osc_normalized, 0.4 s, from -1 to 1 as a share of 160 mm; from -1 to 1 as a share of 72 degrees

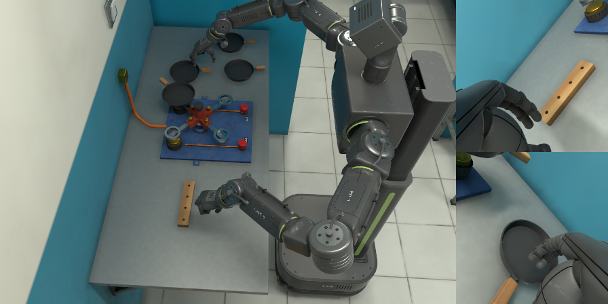R 585 -467 53, -7 -1 -100, 98 16 -7, 68, tips 13 -1 105, 20 80 105, 5 79 105, -8 34 55, -18 32 50. L 496 262 119, 0 0 -100, -97 26 0, 26, tips 12 -20 104, 20 -58 105, 6 -58 105, -8 -34 56, -18 -33 49. Base. Camera 409 897 1279, 3 -59 -81, -100 -6 0

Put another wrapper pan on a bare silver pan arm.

[-0.009, 0.027, -0.179, 0.002, 0.000, -0.024, -0.69, 0.000, 0.000, 0.000, 0.000, 0.000, 0.000, 0.000, 0.000, 0.000, 0.000, 0.000, 0.000, 0.000, 0.000, 0.000, 0.000, 0.000, 0.000, 0.000, 0.000, 0.000, 0.36, 0.000, 0.000, 0.000, 0.000, 0.000, 0.000, 0.000, 0.000, 0.000, 0.000, 0.000, 0.000, 0.000, 0.000, 0.000, 0.000, 0.000, 0.000]
